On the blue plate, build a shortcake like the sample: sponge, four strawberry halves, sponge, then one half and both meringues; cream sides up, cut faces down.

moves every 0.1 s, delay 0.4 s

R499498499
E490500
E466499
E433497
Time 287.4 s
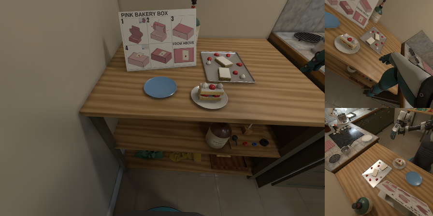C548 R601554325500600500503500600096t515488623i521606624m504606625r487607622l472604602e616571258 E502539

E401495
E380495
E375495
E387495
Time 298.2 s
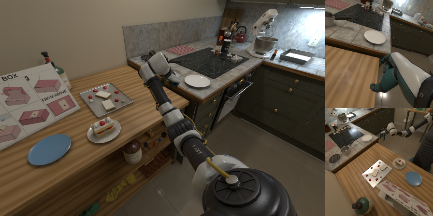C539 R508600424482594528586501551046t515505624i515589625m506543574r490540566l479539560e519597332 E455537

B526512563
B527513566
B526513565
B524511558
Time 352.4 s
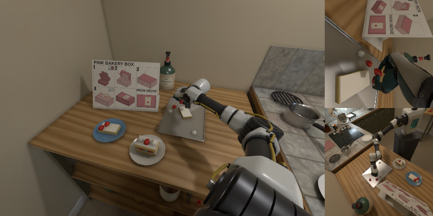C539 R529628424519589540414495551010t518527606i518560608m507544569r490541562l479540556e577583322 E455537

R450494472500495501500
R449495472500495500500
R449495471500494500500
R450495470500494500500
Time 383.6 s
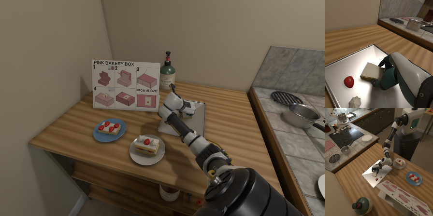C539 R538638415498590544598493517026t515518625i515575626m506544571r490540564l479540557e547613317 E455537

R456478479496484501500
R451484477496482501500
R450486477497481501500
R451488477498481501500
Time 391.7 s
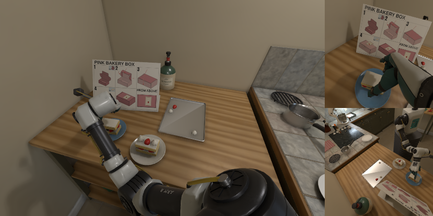C539 R431614379459590514519494598070t515488623i515602625m506543574r490540566l479539559e483617292 E455537

R535485516512488493500t500510490i500492488
R536486517512488492500t501511485i501489482
R537487518513488491500t501512488i501490485
R537490518512488491500i502491493
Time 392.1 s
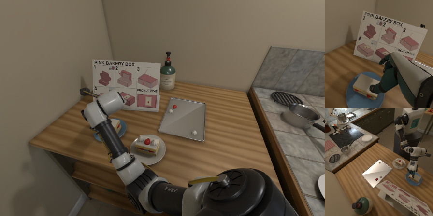C539 R439610383461590519510484598048t515503623i515590626m506543574r490540566l479539559e488619294 E455537

R537492518511487490500t500503497i501496498
R537494518510488489500t500501499i500499500
R537496518510488488500t500502499i500500499m500500499r500500499
R537498518509487488500t500503500i500498500m500501500r499500500
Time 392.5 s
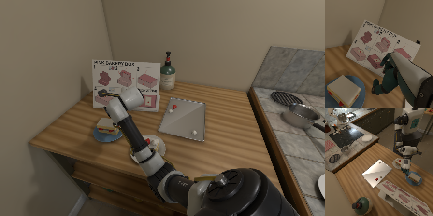C539 R454606391467590529491467594028t516517608i516577608m506543574r490540566l479539559e503622302 E455537

R537501518508487487500t500499500i500498500r500500499
R536503518507488487500t500499500m500500499l500500499
R536505519506488486500t500499500i500499500m500499500r500500501l501500500
R537507519505488486500m500500499r500500499l500500499
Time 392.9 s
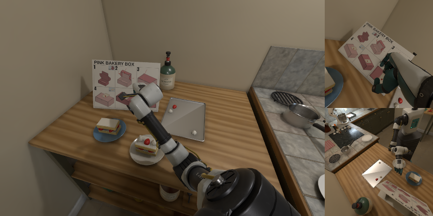C539 R469604399476590536469458585023t516520606i517574607m506543574r490540566l479539559e526621311 E455537

R537509519504488486500i500499500m500500501r500500501l500500501
R536512519504487485500m500500499r500500499l500501500
R536514519503487485500t501502500i500501500m500500501r500500501l500500501
R536516519501488485500i500501500
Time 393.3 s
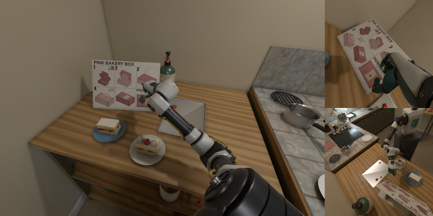C539 R484607407486590541447458574023t516520606i517572607m506543573r490540566l479539559e550611318 E455537

R536518519500488485500
R536520520499488485500
R536522520498488485500
R533522518498489486500
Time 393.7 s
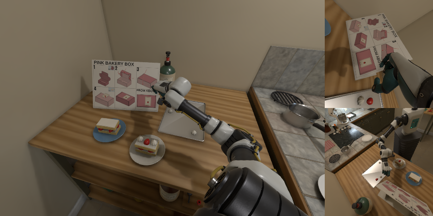C539 R499613415498590544427468561022t517521606i517572607m506543573r490540566l478539559e567598321 E455537

R526519513498491489500
R520514509498493492500
R511507505499496495500
R505502501
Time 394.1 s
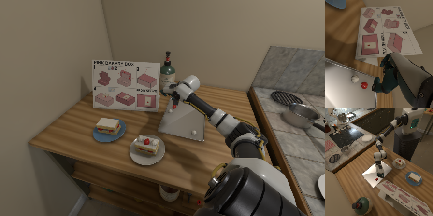C539 R514622424509590542414486548021t517522606i517572607m506544574r490540566l478539560e569591323 E455537

hold
hold
R500498499500500500500
hold
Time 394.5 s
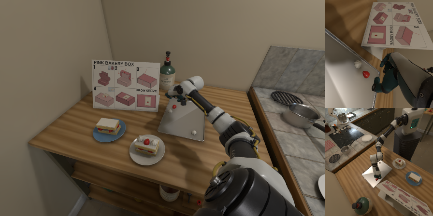C539 R521627427514590541409496541021t517522606i517572607m506544574r490540566l478539560e565592325 E455537

hold
hold
R500509504
R501522509500501499500
R500530510
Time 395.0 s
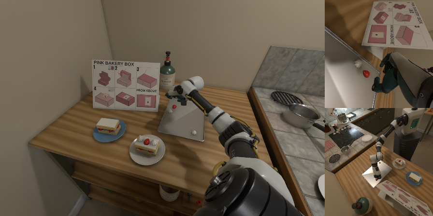C539 R521628428515590541409496541021t517522606i517572607m506544574r490540566l478539560e565592325 E455537

R500528507
R500523503
R501517500
R500513499
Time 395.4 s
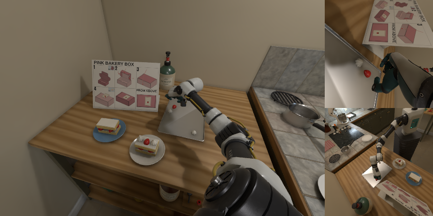C539 R522632430515590541409496541021t517522606i517572607m506544574r490540566l478539560e561595326 E455537

R500509499
hold
R500501497
hold
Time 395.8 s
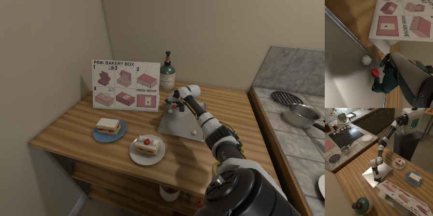C539 R522643432516590540409497542021t517522606i517572607m506544574r490540566l478539560e554599326 E455537

R500501498
hold
R500500498t501511500i501489500
R500499498
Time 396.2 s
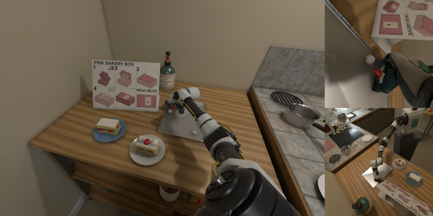C539 R522645433516590541409497542021t517522606i517572607m506544574r490540566l478539560e553600326 E455537

Ri502488500
Rt501505500i501495500
Rt501500500i500499499
Rt500497499i500497499m500500499r500501498l501500499
Rt500498499i500495499m500500497l501501498
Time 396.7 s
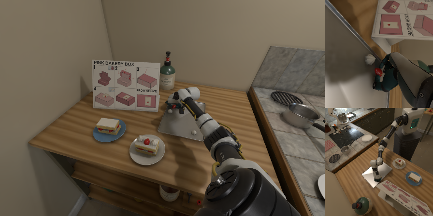C539 R522645432516590541409497542010t517529606i517565608m506543574r490540566l478539560e553600326 E455537

R500499498i501495499r500500497l501500497
Rm500500497r500500497l500500498
Ri501496499l500500498
hold
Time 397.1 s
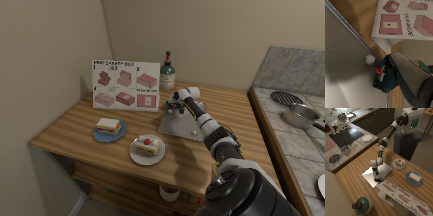C539 R522645432516590541409497542009t517529606i518564608m506543574r490540566l478539559e553600326 E455537

R500498498m500500499
R500494498t500501499
R500488497
R499480497
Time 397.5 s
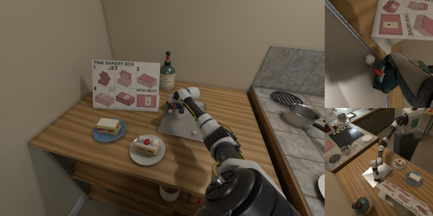C539 R522645432516590541409497542010t517528606i518561608m506543570r490540562l479539556e553600326 E455537

R498475495
R493470489500498500500
R485469480500496500500
R475472471500494500500
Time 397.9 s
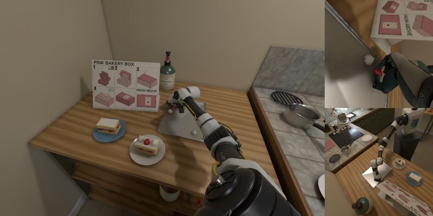C539 R522643432516590541409497542009t517528606i518561608m506543569r490540562l479540556e554600326 E455537

R467476465500493500500
R462481462500493500500
R461484463499493500500
R458486464499494500500
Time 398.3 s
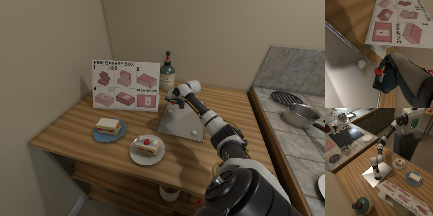C539 R519633428515590541408497540009t517528606i518561608m506543569r490540562l479540556e560597325 E455537

R457487466500495500500
R456488467500495500500
R456489468499495500500
R454489469499496500500
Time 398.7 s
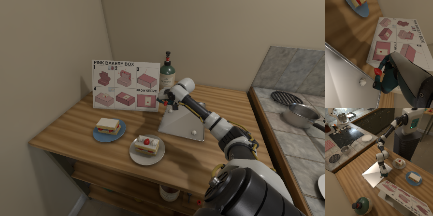C539 R504625415511590543405497531009t517528606i518561608m506543569r490540562l479540556e565597323 E455537

R453489470500497500500
R452490471500497500500
R453490473500497500500
R452491474
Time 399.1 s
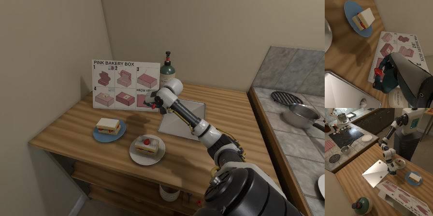C539 R487621402508590543403497524009t517528606i518561608m506543569r490540562l479540556e555606321 E455537

R451491474500499500500
R450492475500499500500
R451491476
R452492478
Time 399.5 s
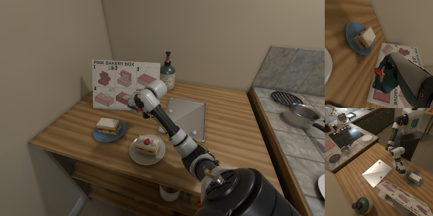C539 R468618390506590543402497520009t517528606i518561608m506543569r490540562l479540556e531617316 E455537

R455493480501500500500
R462494484
R472495488
R484496493
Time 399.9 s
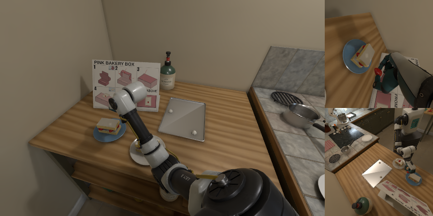C539 R449615381505590543402497518009t517528606i518560608m506543569r490540562l479540556e504620307 E455537

R493497496
hold
hold
R500499499
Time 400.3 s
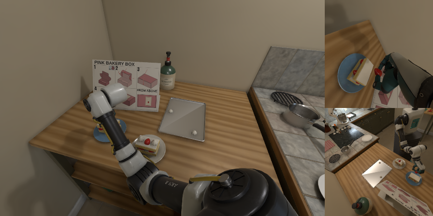C539 R433613375506590544402497518009t517528606i518560608m506543569r490540562l479540556e487616299 E455537

hold
hold
R499510505500498501500
R499522510500497501500
R499529513500497500500
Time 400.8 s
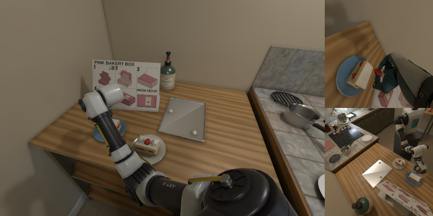C539 R431613374505590544402497518009t517528606i518560608m506543569r490540562l479540556e485616298 E455537

R499526511500498500500
R499523506
R500518502
R500512499
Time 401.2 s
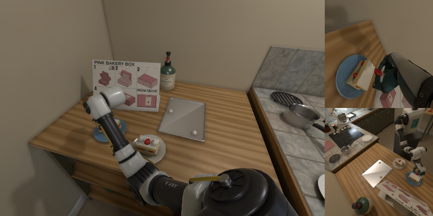C539 R431619377504590544401497516009t517528606i518560608m506543569r490540562l479540556e488617299 E455537

R500509498
hold
R500501499
hold
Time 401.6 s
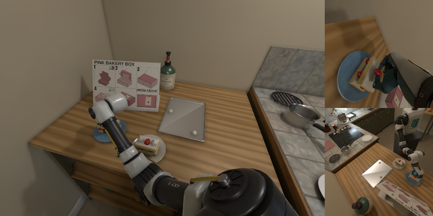C539 R431628380503590543401497514009t517528606i518560608m506543569r490540562l479540556e491619299 E455537

hold
hold
Ri500498499
Rt500499500i499503500m500500502r500500502l500500502
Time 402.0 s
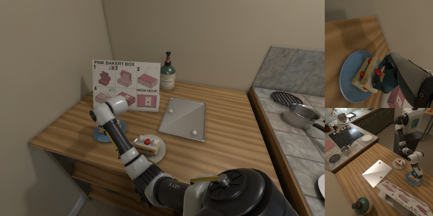C539 R431630380503590543401497514009t517528606i518560608m506543569r490540562l479540556e492620298 E455537

Rt500497500i499507499m500500504l500499502
Rt500497500i499508499m500500505r500499503l500499503
Ri499506500m500500502r500500502l500500502
Rm500500501r500500502
hold
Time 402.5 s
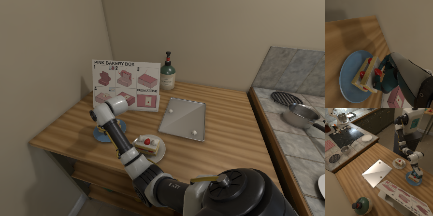C539 R431630380503590543401497514011t517527606i518562608m506543570r490540563l479539557e492620298 E455537

Rm500500501
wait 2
R500492498
R500486498
R501479499
R503475499500498500500
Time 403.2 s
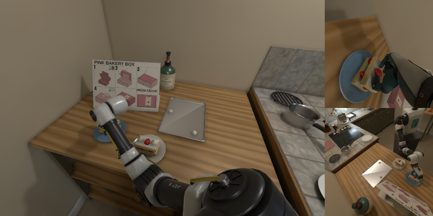C539 R431630380503590543401497514017t517525606i517570608m506543574r490540566l478539559e492620299 E455537

R510469501500495500500
R519466503500491500500
R530470506500486500500
R537476507499483500500
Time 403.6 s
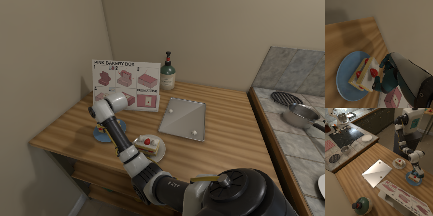C539 R431625380503590543401496514017t517525606i517570608m506543574r490540566l478539559e491618300 E455537

R541484508499481500500
R541490507499480500500
R541496507499480500500
R541500507499480500500
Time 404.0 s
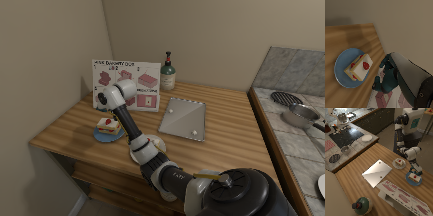C539 R439613382496590544400496499017t517525606i517570608m506543574r490540566l478539559e497616308 E455537

R541504508499480500500
R541509508499480500500
R541514508499481500500
R541518508499481500500
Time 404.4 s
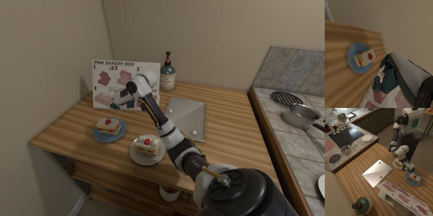C539 R455610385486590541404497473017t517525606i517570608m506543574r490540566l478539559e520612321 E455537

R539521508499482500500
R537523507499483500500
R531522506499485500500
R523519504499488499500
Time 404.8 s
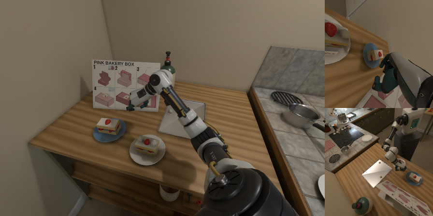C539 R471615389476591535415497448017t517525606i517570608m506543574r490540566l478539559e542603328 E455537

R513511501500493499500
hold
hold
hold
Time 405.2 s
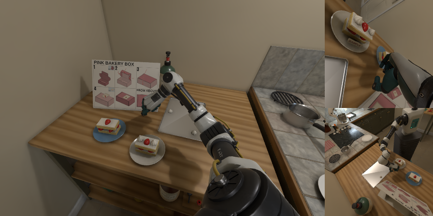C539 R484625391468591527428496430017t517525606i517570608m506543574r490540566l478539559e550598329 E455537

R500498499
B497499495
B487498482
B473496464
